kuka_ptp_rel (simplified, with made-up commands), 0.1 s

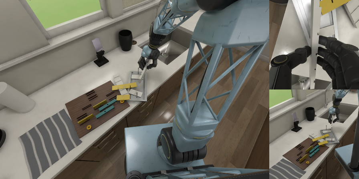R joints -3 14 -3 120 12 41 -70, 606 43 1085, 8 13 -99, 47 87 15, 8, tips 0 -17 175, 30 14 177, 0 14 177, -30 14 178. Torso joints 539. Camera 10 196 1678, 55 -6 -83, -11 -99 0

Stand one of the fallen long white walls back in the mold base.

PTP_REL {A1 0.44, A2 -0.52, A3 0.76, A4 1.50, A5 0.10, A6 -0.57, A7 -3.28}
GRIP(0.0)
